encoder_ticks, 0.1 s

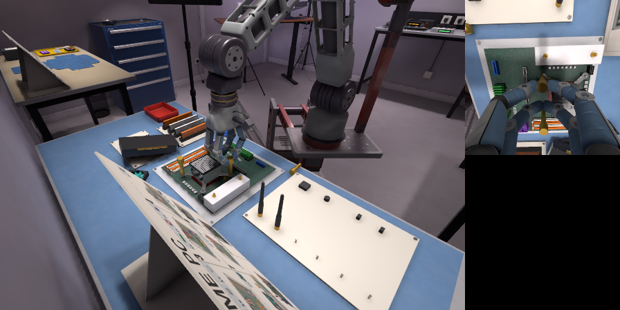R joints 49 20 103 0 57 -3, 660 -392 77, 0 0 -100, 70 -72 0, 11, tips 18 -13 147, 18 14 147, -18 6 144, -18 -5 144. Torso joints 260. Base. Camera 1159 -365 439, -81 -1 -59, -1 100 -1
2606,2276,3220,2052,2696,2009,11,18,-13,147,18,14,147,-18,6,144,-18,-5,144,260,0,0,2048

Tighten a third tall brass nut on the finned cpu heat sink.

2605,2265,3236,2051,2689,2329,0,18,1,141,18,-5,139,-18,-6,138,-18,6,138,260,0,0,2048
